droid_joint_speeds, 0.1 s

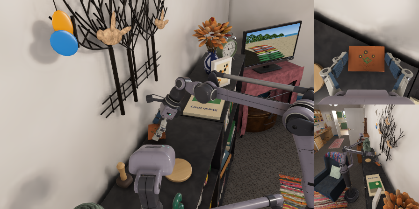R joints -23 22 95 25 69 129, 503 319 43, 17 50 -85, 94 -34 -1, 99. Camera -205 515 639, 80 -25 -54, -36 -93 -10

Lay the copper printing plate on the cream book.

[0.04, 0.01, -0.02, 0.01, 0.02, -0.04, 0.20]
